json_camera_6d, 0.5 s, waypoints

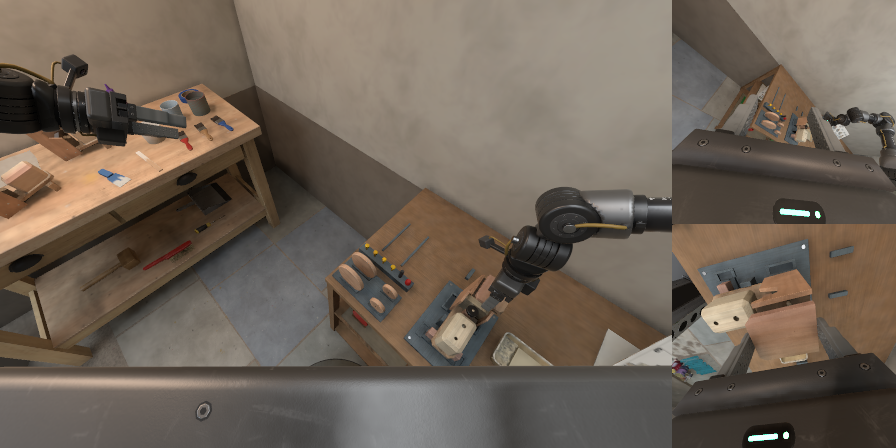R 411 178 635, 8 64 77, 70 -58 41, 83. L -318 -190 486, 74 -7 66, 67 0 -75, 70. Base. Head 0 55. Camera 1622, 0 -57 -82
{"right": {"position": [0.411, 0.178, 0.635], "rotation": [-0.708, -0.505, 0.495, 0.702, -0.585, 0.407], "gripper": 0.083}, "left": {"position": [-0.318, -0.190, 0.486], "rotation": [-0.053, -0.997, -0.047, 0.665, 0.000, -0.747], "gripper": 0.070}, "base": [0.000, 0.000, 0.000], "head": [-0.002, 0.959]}

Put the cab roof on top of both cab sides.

{"right": {"position": [0.410, 0.181, 0.643], "rotation": [-0.709, -0.504, 0.494, 0.702, -0.578, 0.417], "gripper": 0.072}, "left": {"position": [-0.318, -0.190, 0.486], "rotation": [-0.053, -0.997, -0.047, 0.665, 0.000, -0.747], "gripper": 0.070}, "base": [0.000, 0.000, 0.000], "head": [-0.002, 0.959]}
